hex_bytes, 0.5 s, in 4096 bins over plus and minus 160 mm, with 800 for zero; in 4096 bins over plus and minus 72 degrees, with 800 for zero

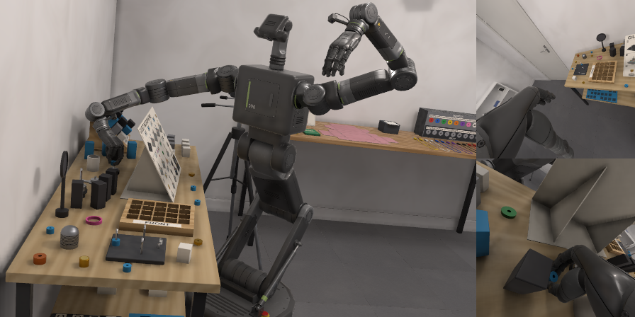R -440 670 2061, 0 100 0, 90 0 -44, 14, tips 15 30 124, 24 59 125, 7 59 126, -10 41 57, -21 40 52. L 337 138 1675, 0 100 0, 60 0 80, 96, tips 15 12 123, 21 -106 124, 4 -106 125, -13 -107 122, -28 -104 102. Base. Camera 690, 4 27 96, 99 -14 0

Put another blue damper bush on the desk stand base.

7FD7FD358800800800FF180080C80980080080080080080080681D7F37F980D7F68027FC800800800800000800800800800800800800800800800800800800800800800800800
